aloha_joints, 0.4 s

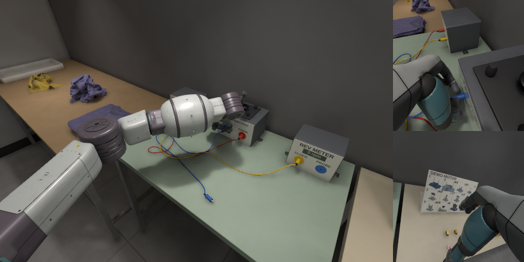R joints 154 57 -80 100 75 -111 68, 714 -366 1269, 0 0 -100, 82 -57 0, 119, tips 21 -14 152, 30 130 154, 6 130 155. L joints 123 32 -86 65 52 -91 134, 1017 311 909, 42 -14 -90, 3 -99 17, 2, tips 20 -41 133, 27 -72 137, 9 -56 79. Torso joints 308. Base. Camera 340 -84 1485, 61 51 -60, 63 -77 -1
[2.152, 0.559, -1.509, 1.134, 0.915, -1.597, 2.335, 0.02, 0.020, -0.041, 0.133, 0.027, -0.072, 0.137, 0.009, -0.056, 0.079, 2.687, 0.991, -1.403, 1.750, 1.301, -1.933, 1.191, 1.00, 0.021, -0.014, 0.152, 0.030, 0.130, 0.154, 0.006, 0.130, 0.155, 0.308, 0.000, 0.000, 0.000]

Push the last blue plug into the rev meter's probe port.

[2.165, 0.641, -1.505, 1.281, 0.929, -1.602, 2.309, 0.11, 0.023, -0.036, 0.133, 0.025, -0.081, 0.135, 0.009, -0.055, 0.090, 2.685, 0.992, -1.404, 1.753, 1.301, -1.932, 1.193, 1.00, 0.021, -0.014, 0.152, 0.030, 0.130, 0.154, 0.006, 0.130, 0.155, 0.310, 0.000, 0.000, 0.000]
